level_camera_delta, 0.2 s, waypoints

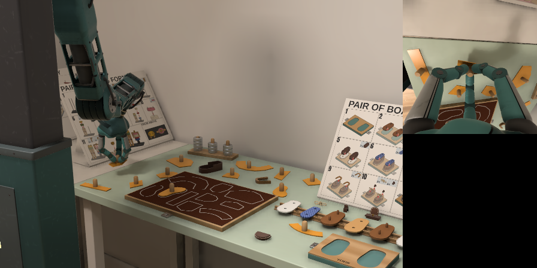R -275 525 1638, 2 97 24, 91 -12 41, 9, tips 0 -12 152, 11 7 152, -11 7 152. Base. Camera 1349, 0 27 96, 100 1 0

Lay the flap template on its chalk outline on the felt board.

R507486493530472486491t500510495i487493492m513493492
